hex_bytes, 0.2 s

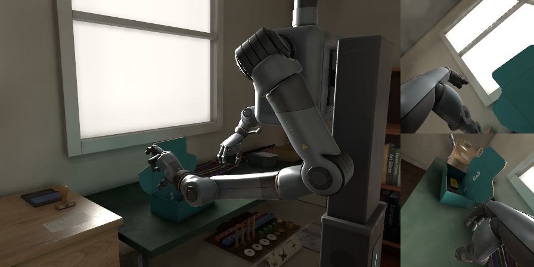R 140 364 1393, -1 100 0, -92 -1 -38, 47, tips 16 15 123, 26 78 125, 6 78 125, -13 40 66. L -147 281 996, -67 39 64, 27 92 -28, 96, tips 17 13 122, 29 -104 124, 6 -107 125, -13 -41 67. Base. Camera 1296, 0 16 99, 100 0 0

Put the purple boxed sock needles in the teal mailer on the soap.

6C75FA83D7FC801BB682B800800800800800800800800800800800800800800800800800800000800800800800800800800800800800800800800800800
